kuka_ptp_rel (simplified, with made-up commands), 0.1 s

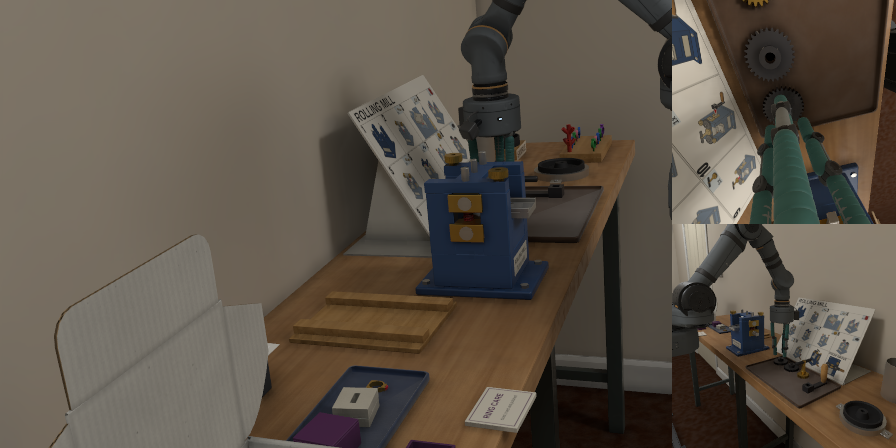R joints 62 -62 31 115 -10 39 51, 470 -140 56, 0 0 -100, -87 -49 0, 36. Torso joints 743. Base. Camera 82 1393 511, 41 -87 -28, -91 -39 -12

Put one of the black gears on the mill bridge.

PTP_REL {A1 0.11, A2 -0.10, A3 0.36, A4 0.17, A5 0.17, A6 -0.64, A7 0.12}
GRIP(38.8)
